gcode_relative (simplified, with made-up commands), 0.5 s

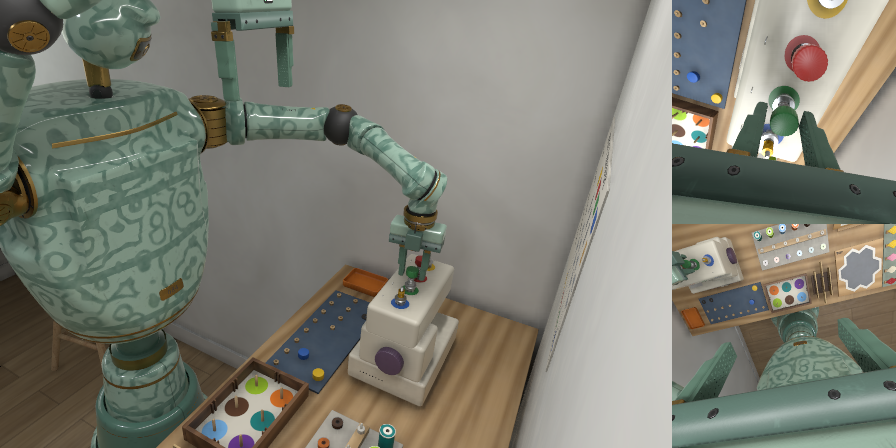R 382 11 712, 6 0 -100, 0 -100 0, 110. L 541 326 282, 0 0 -100, 99 14 0, 36. Base. Camera 801 -520 847, -42 78 -46, 87 50 4

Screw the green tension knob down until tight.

T2 G91 G1 X-0.5 Y-0.3 Z0.7 A0.0 B0.0 C0.0 S17.0
